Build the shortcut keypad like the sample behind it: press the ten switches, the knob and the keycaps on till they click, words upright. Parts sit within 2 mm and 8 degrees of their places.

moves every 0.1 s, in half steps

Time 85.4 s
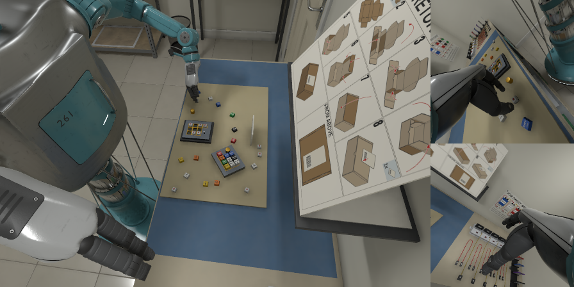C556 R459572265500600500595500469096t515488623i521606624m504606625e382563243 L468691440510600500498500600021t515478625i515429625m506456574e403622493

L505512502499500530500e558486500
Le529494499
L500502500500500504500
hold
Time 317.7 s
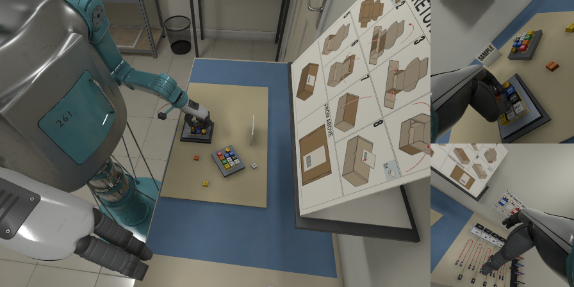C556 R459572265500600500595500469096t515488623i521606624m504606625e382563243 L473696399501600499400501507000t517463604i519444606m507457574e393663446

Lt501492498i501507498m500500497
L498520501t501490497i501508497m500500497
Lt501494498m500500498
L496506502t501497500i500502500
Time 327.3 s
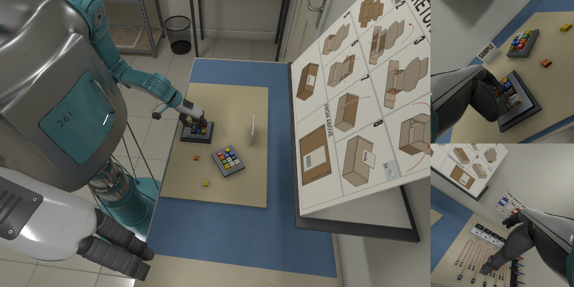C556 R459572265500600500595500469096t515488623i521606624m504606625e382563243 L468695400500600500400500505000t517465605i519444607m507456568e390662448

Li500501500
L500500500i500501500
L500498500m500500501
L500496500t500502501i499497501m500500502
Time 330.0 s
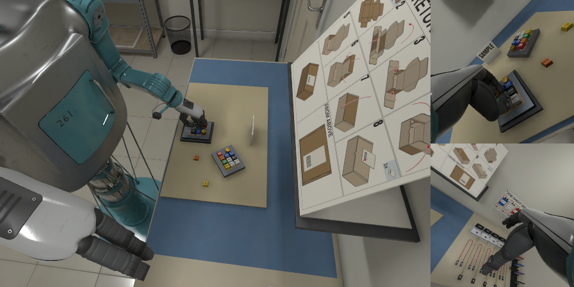C556 R459572265500600500595500469096t515488623i521606624m504606625e382563243 L468695400500600500400500505000t517462605i519444607m506457574e390662448

Lt500501502i499498502
hold
L498508501501496502500t500502502i499497502
L498508501501488502500i499497502
L498508501501484502500
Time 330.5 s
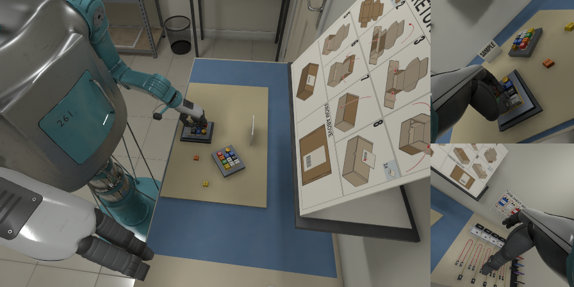C556 R459572265500600500595500469096t515488623i521606624m504606625e382563243 L468695400500600500400500500000t517462606i519444607m506457574e389663447

L498508501500484500500i499497503
L498508501500488500500t501503503
Li499496503
hold
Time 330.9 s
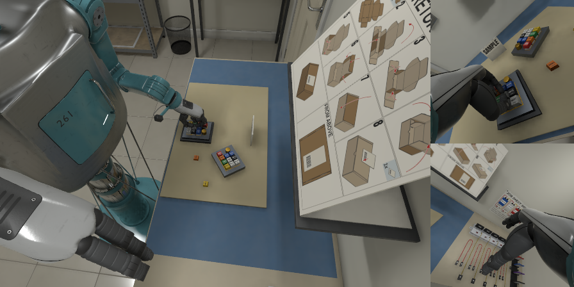C556 R459572265500600500595500469096t515488623i521606624m504606625e382563243 L468695400501600499400501493000t518462606i519444607m506457574e388663443

hold
L500512500i499496503
L500518500t501504502
L500522500t501504503
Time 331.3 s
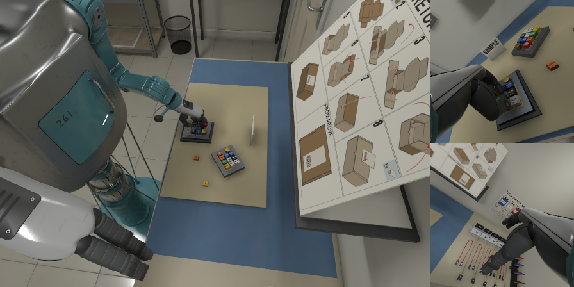C556 R459572265500600500595500469096t515488623i521606624m504606625e382563243 L468695400501600499400501493000t517463606i519444607m506457574e388663443

L498524501i499495503
L498524501502500504500
Li499494504
Lt501503502i499497503
Lt501499499i500501500m500500499
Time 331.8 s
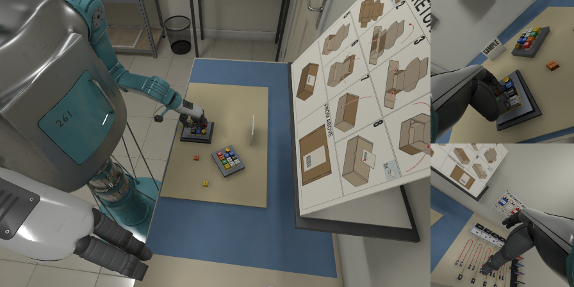C556 R459572265500600500595500469096t515488623i521606624m504606625e382563243 L469695400502600499400502493000t517463606i519444607m506457574e388663443

L498520501t501497499i500502500m500500498
L498508501t500502501i499497501
L499490503t499511503i498487503m499500500
L508470507t498516501i497481502m500500501
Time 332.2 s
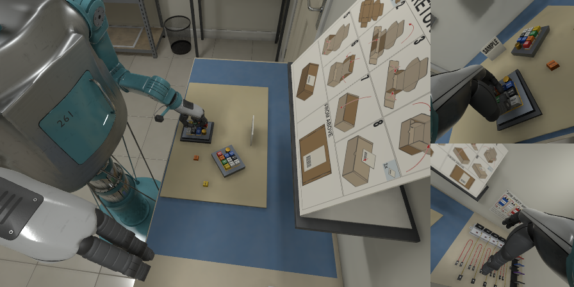C556 R459572265500600500595500469096t515488623i521606624m504606625e382563243 L468695400500600500400500493001t517465606i518441607m506457573e388664443

L524448517t499515502i498484501
L552432541500504500500t500510502m500500501
L572424565500506500500t500505500
L570424583501508502500
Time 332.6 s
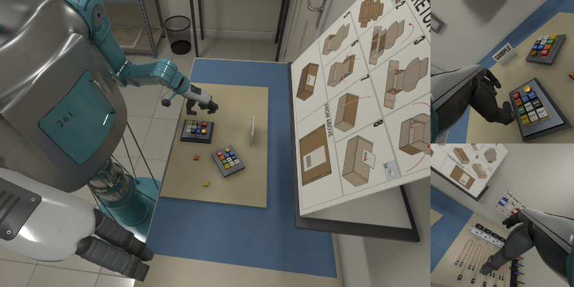C556 R459572265500600500595500469096t515488623i521606624m504606625e382563243 L478682408500600500400500495025t517481608i516426608m506457574e399663446

L553430590501508502500
L526436590502508499500e533472562
L507444581501506497500
L494456561500504500500
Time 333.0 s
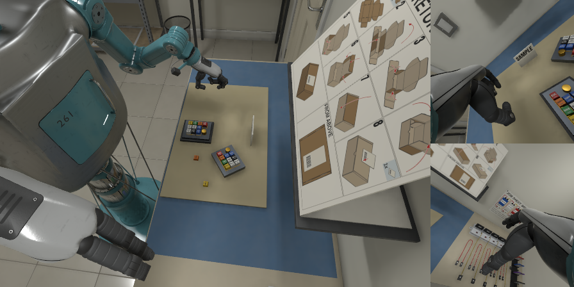C556 R459572265500600500595500469096t515488623i521606624m504606625e382563243 L485668426500600500400500501025t516481606i516425608m506457574e408658458

L493466539
L495482518
L498494505
hold
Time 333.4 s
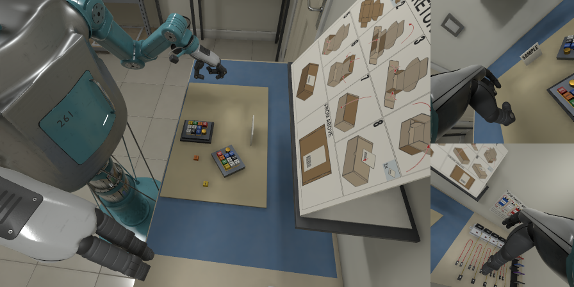C556 R459572265500600500595500469096t515488623i521606624m504606625e382563243 L484663432500600500400500502025t516481606i516425608m506457574e408657461

hold
hold
hold
hold
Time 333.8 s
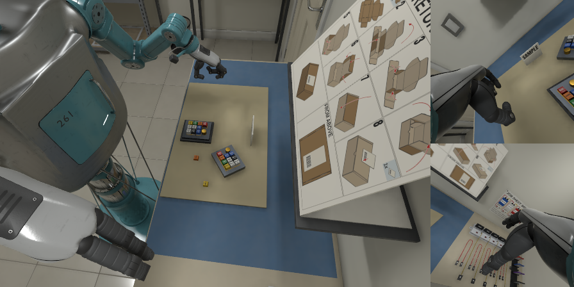C556 R459572265500600500595500469096t515488623i521606624m504606625e382563243 L484663432500600500400500502025t516481606i516425608m506457574e408657461

hold
hold
hold
hold
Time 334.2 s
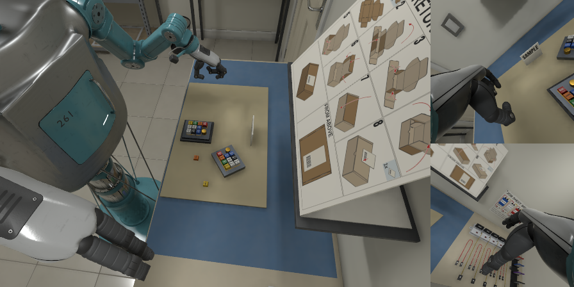C556 R459572265500600500595500469096t515488623i521606624m504606625e382563243 L484663432500600500400500502025t516481606i516425608m506457574e408657461

done
